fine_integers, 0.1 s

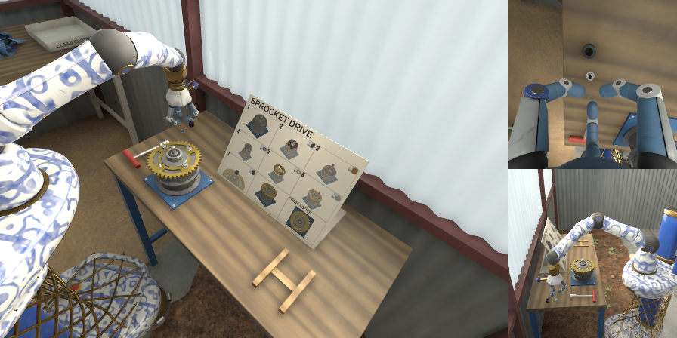R 565 -251 59, 1 0 -100, -82 -57 -1, 24, tips 0 -20 133, 17 10 133, -17 10 133. Base. Camera -305 -621 756, 69 6 -72, 15 -99 7
56545,-25118,5876,-27769,14536,-159,2355,0,-1991,13289,1692,998,13260,-1697,1012,13269,0,0,0

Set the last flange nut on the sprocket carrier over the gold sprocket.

56671,-25189,3848,-27753,14682,-49,2386,0,-1989,13297,1676,964,13222,-1714,1029,13283,-1,-5,0
